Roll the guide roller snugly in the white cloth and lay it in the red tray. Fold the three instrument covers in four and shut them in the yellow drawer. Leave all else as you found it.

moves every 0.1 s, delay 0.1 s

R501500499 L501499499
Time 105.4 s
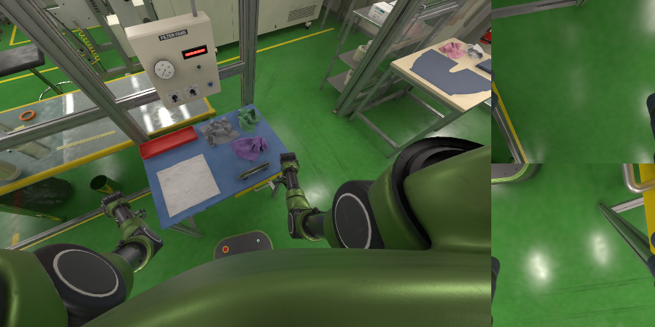C562 R558740336500600500477500597126t500425646i512574647m488574647e552653272 L359740284500600500523500403126t500575645i512426647m488426647e418648253

R501496499 L507492499
R502494498 L518481499
L521478499
L516483499
R501499499
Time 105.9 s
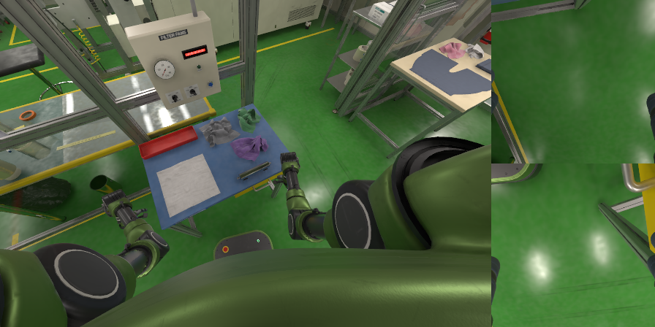C562 R558738336500600500477500597126t500425646i512574647m488574647e552653271 L364734284500600500523500403126t500575645i512426647m488426647e424650249

L502498499
hold
hold
hold
hold
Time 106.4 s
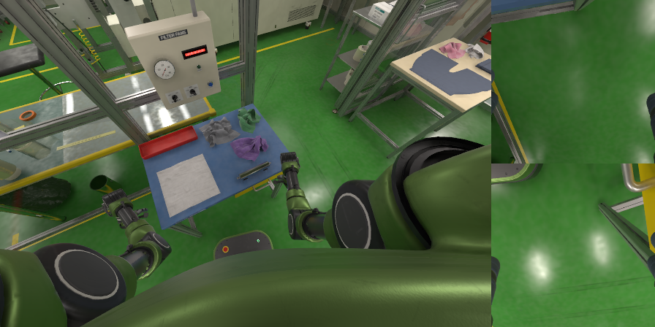C562 R558738336500600500477500597126t500425646i512574647m488574647e552653271 L365734283500600500523500403126t500575645i512426647m488426647e424651249

hold
R501500498 L501499499
hold
hold
R501499499
hold
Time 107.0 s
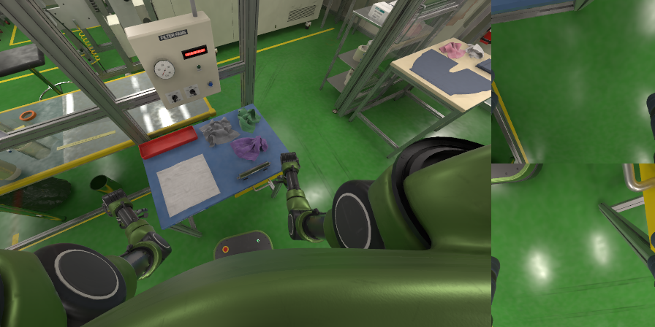C562 R558738335500600500477500597126t500425646i512574647m488574647e552653271 L365734283500600500523500403126t500575645i512426647m488426647e424651249

hold
R502490497507500502500 L507489498506500502500
R504480495513500503500 L513479497513500503500
R506472493518500504500 L519470495518500504500
R507469493519500505500 L522467495519500505500
R508468495519500505500 L524467498519500505500
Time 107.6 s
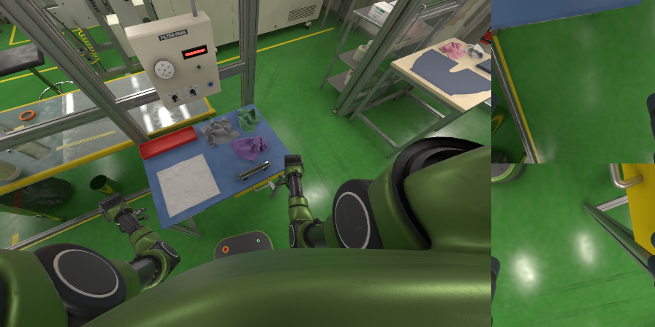C562 R560729334495598519477480595126t500425646i512574647m488574647e551654258 L370724283495598519523519405126t500575645i512426647m488426647e436654240

R508467498518500504500 L526469502518500504500
R509466502516500503500 L528471507515500504500
R511466505513500503500 L532472511513500503500
R513465508511500503500 L535472514511500503500
R514464509511500503500 L537472515511500502500
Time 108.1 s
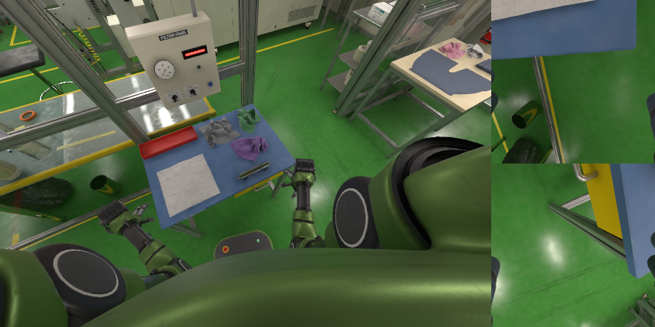C562 R563717336491592538479461590126t500425646i512574647m488574647e549653246 L381713287490592537522538410126t500575645i512426647m488426647e450654228

R514463510511500502500 L538473516511500502500
R513466509510500502500 L537474515511500502500
R510476506507500501500 L526482511
R505487503504500501500 L514490505
L504497502502501500500
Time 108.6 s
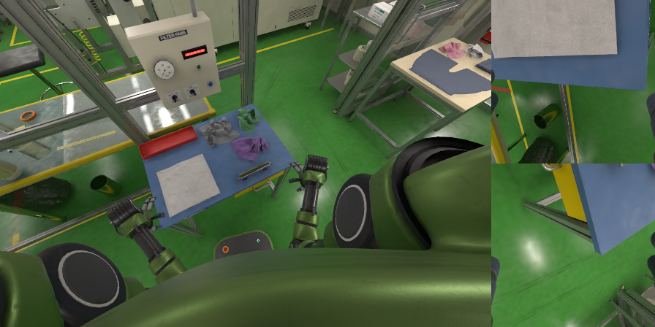C562 R568704340488587549480450584126t500425646i512574647m488574647e547653245 L394704293488587548521549416126t500575645i512426647m488426647e457652220

hold
hold
hold
hold
B500500501
B504504511
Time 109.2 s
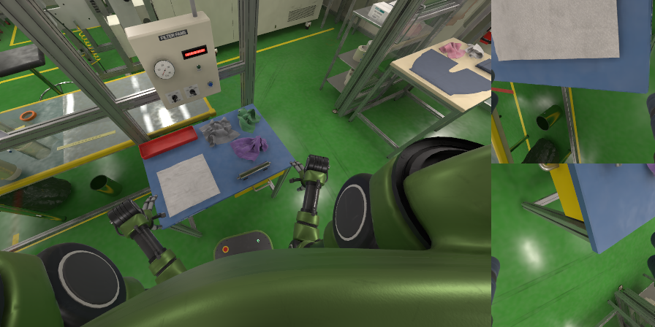C562 R568704340488586549480450584126t500425646i512574647m488574647e547653245 L394704293488587549520550416126t500575645i512426647m488426647e458652219

B511510528
B518517546
L496502501 B522522558
B524524562
B522522557
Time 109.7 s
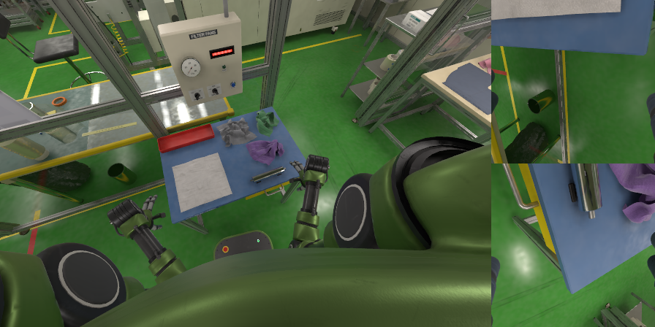C562 R568704339488586549480450584126t500425646i512574647m488574647e549653242 L394704292488587549520550416126t500575645i512426647m488426647e459652219

B517516545
B509509527
hold
hold
hold
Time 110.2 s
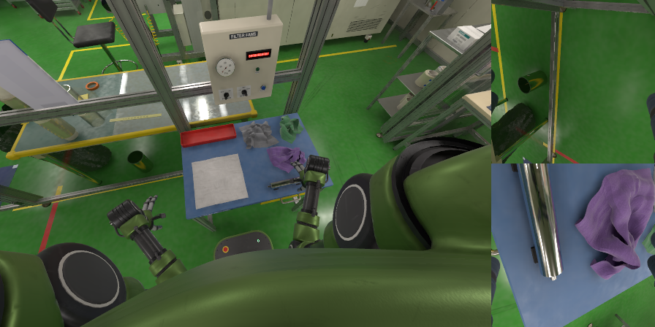C562 R568704339488586549480450584126t500425646i512574647m488574647e548653244 L395704292488586549520550416126t500575645i512426647m488426647e459652219

hold
hold
hold
hold
hold
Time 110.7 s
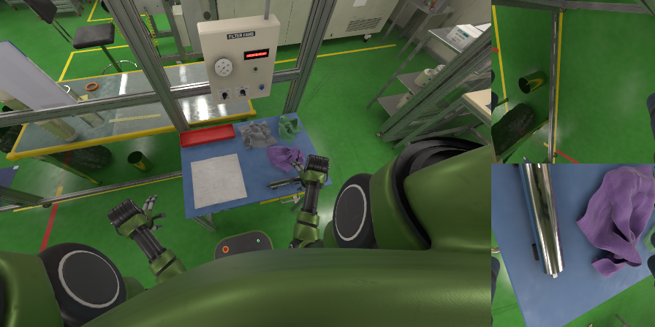C562 R568704340488586549480450584126t500425646i512574647m488574647e548653244 L394704293488587549520550416126t500575645i512426647m488426647e458652219

hold
R500503499499500500500t500504500i500496500m500496500
R497507501498500499500t500512500i500488500m500488500
R495510502497500499500
R495511502496500499500t500511499i500489499m500489499
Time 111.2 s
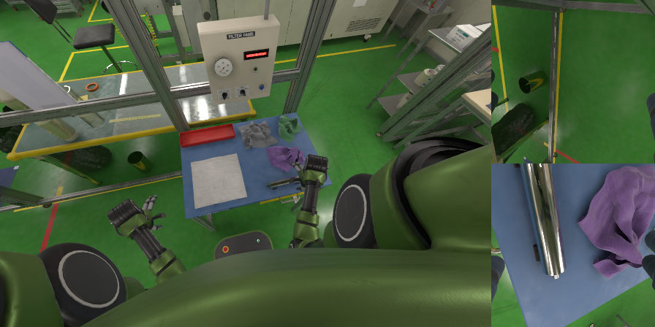C562 R567707340489588547479452585110t500436646i512562647m488562647e548653245 L394704293488587549520550416126t500575645i512426647m488426647e458652219

R495511501496500499500t500511499i500490499m500490499
R496511501496500499500t500511500i500489500m500489500
R496511501496500499500t500512500i500488500m500488500
R496511501496500500500t500504501i500497501m500497501
R495511501496500500500t500516500i500488500m500488500
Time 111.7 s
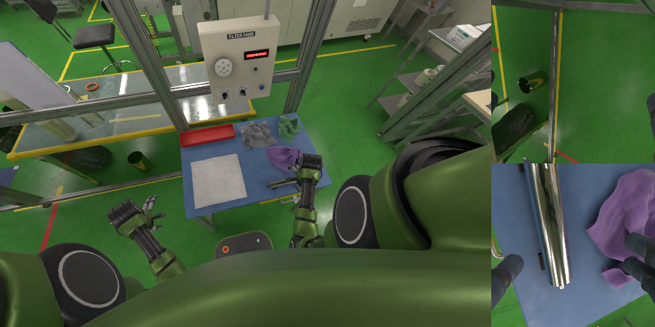C562 R565711341490590542479457588083t500450646i512549647m488549647e549654249 L394704293488587549520550416126t500575645i512426647m488426647e458652219

R495511501497500499500t500505500i500495500m500495500
R495511502497500499500i500496500m500496500
R496511501497500499500i500499500m500499500
R496511501496500499500
R495511501496500499500
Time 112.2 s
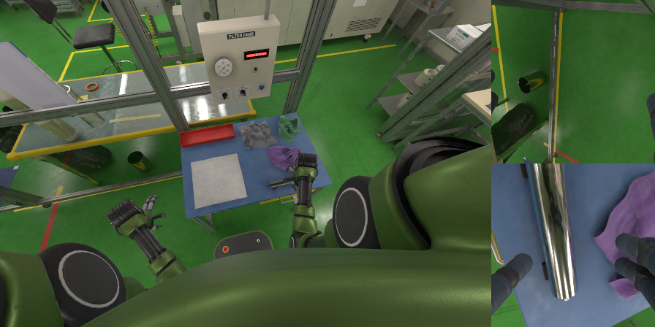C562 R563716342491592537478462590072t500455646i512544647m488544647e550654252 L394704293488587549520550416126t500575645i512426647m488426647e458652219

R495511502496500499500
R496510501497500500500
R497507500498500500500
hold
hold
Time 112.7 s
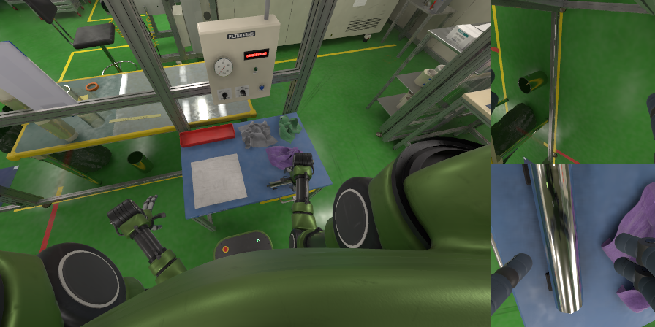C562 R562720342492594533478466591072t500455646i512544647m488544647e551654254 L394704293488587549520550416126t500575645i512426647m488426647e458652219

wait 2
R500502500499500500500
R500504500497500499500
R500506501496500499500
R500506501496500499500
R500507500497500499500
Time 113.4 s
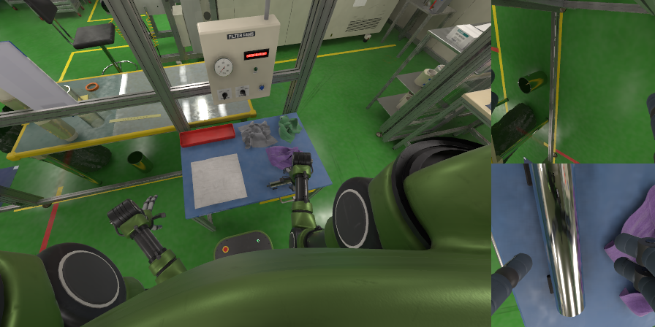C562 R561721342492595531478468592072t500455646i512544647m488544647e551654257 L394704293488587549520550416126t500575645i512426647m488426647e458652219

R499507500497500499500
R499507500496500499500
R499506500496500499500
R499506500496500499500
R499507500497500499500
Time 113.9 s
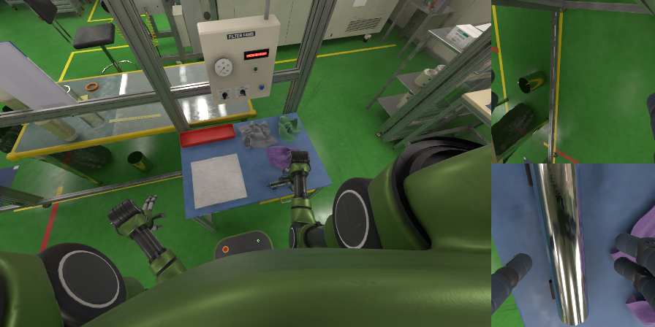C562 R561725343494597525478474594072t500455646i512544647m488544647e551654260 L394704293488587549520550416126t500575645i512426647m488426647e458652219

R500507500497500499500
R500507500496500499500
R500506500496500499500
R499507500496500499500
R499507500497500499500
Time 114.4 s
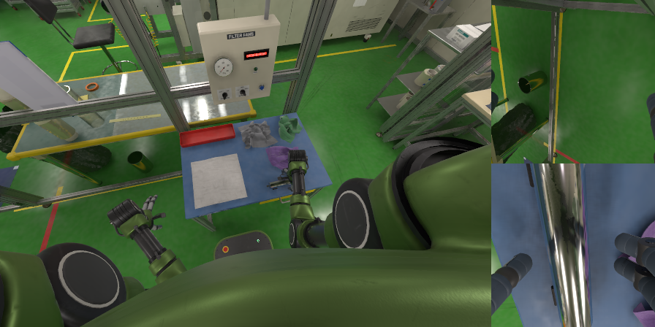C562 R561727343495598520477479595072t500455646i512544647m488544647e552654264 L394704293488587549520550416126t500575645i512426647m488426647e458652219

R499507500497500499500
R500506500496500499500
R500506500496500500500
R500506500496500500500
hold
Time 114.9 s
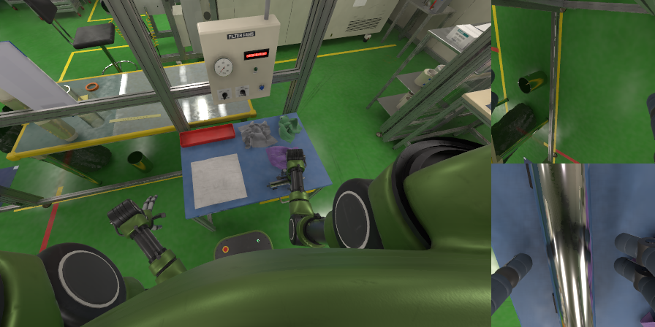C562 R561731343496599514477485596072t500455646i512544647m488544647e552654268 L394704293488587549520550416126t500575645i512426647m488426647e458652219

hold
hold
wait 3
R499499500
hold
hold
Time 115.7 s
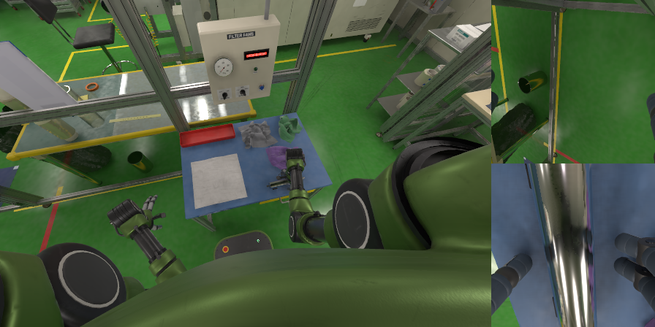C562 R560731343496599513477486596072t500455646i512544647m488544647e552654269 L394704293488587549520550416126t500575645i512426647m488426647e458652219

hold
Rt500501500i500499500m500499500
Rt500510500i500490500m500490500
Rt500512500i500488500m500488500
Rt500512500i500488500m500488500
Rt500512500i500488500m500488500
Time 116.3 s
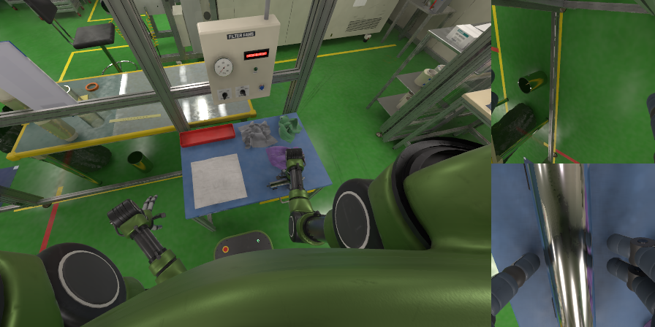C562 R560731343496599513477486596052t500465646i512534647m488534647e552654269 L394704293488587549520550416126t500575645i512426647m488426647e458652219

Rt500512500i500487500m500487500
Rt500505499i500496499m500496499
Rt500514495i500491497m500491497
Rt500526489i500482493m500482493
Rt500532485i500476491m500476491
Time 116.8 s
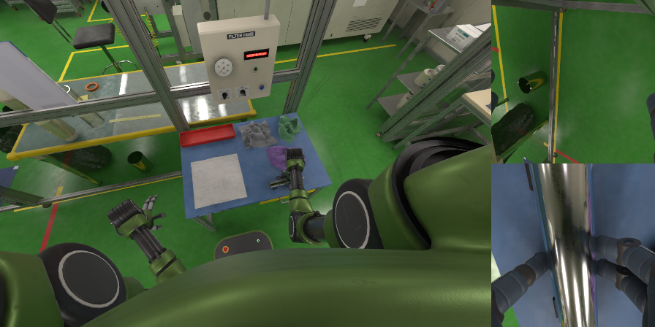C562 R560731343496599513477486596035t500474645i512525646m488525646e552654269 L394704293488587549520550416126t500575645i512426647m488426647e458652219

Rt500530486
Rt500532485i500473490m500473490
Rt500531486
hold
hold
R500493499503500500500
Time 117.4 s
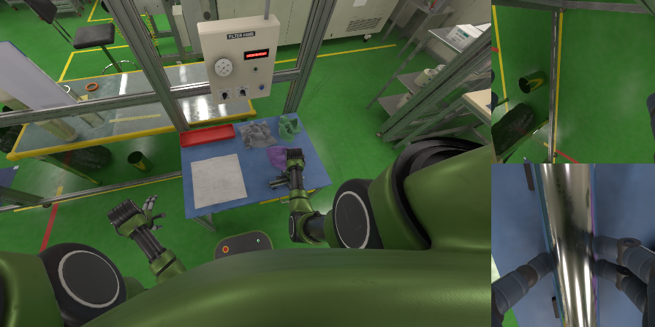C562 R560731343496599513477486596033t500475644i512525646m488525646e552654269 L394704293488587549520550416126t500575645i512426647m488426647e458652219

R500488499506500501500
R499483498508500501500
R497482497508500502500
R492481497508500502500
R487482497508500502500
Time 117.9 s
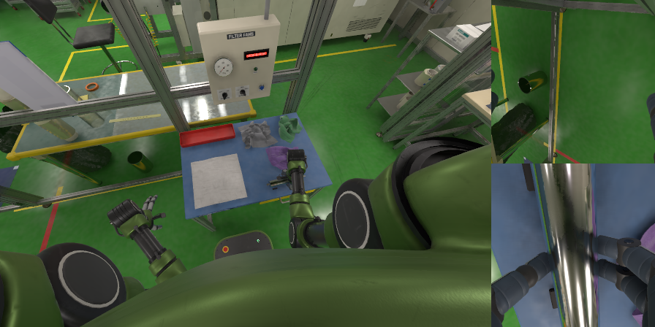C562 R559726343495597523477477595033t500475644i512525646m488525646e552654262 L394704293488587549520550416126t500575645i512426647m488426647e458652219

R480484497507500502500
R474486497507500501500
R468489497506500501500
R463491497505500501500
R458493497
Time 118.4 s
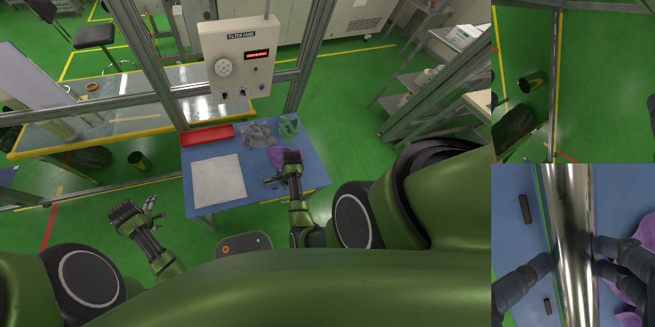C562 R549721343493595532478468592033t500475644i512525646m488525646e551654255 L394704293488587549520550416126t500575645i512426647m488426647e458652219

R454495497
R451497498
R449499498499500500500
R448500498498500500500
R448500498
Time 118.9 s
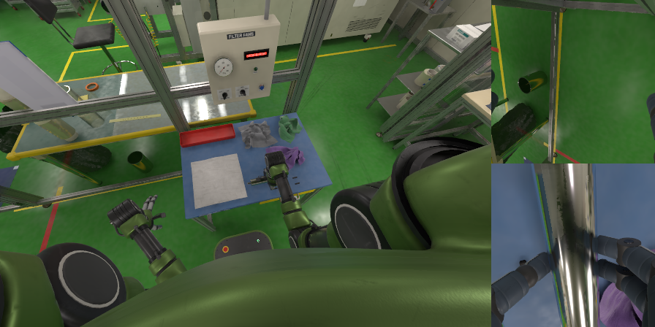C562 R528720342494595532478468592033t500475644i512525646m488525646e552654258 L394704293488587549520550416126t500575645i512426647m488426647e458652219

R448499498498500501500
R449499498498500501500
R449499498
R448500498498500500500
R448499499
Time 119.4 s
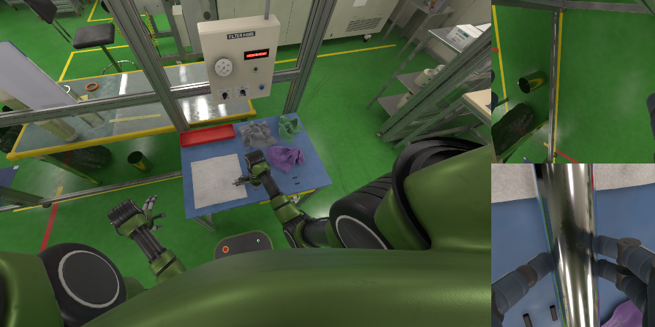C562 R507721342494595530478470593033t500475644i512525646m488525646e547654266 L394704293488587549520550416126t500575645i512426647m488426647e458652219

R448499499498499500500
R448499499
R448499498498500501500
R450500498498500500500
R452500498498500500500
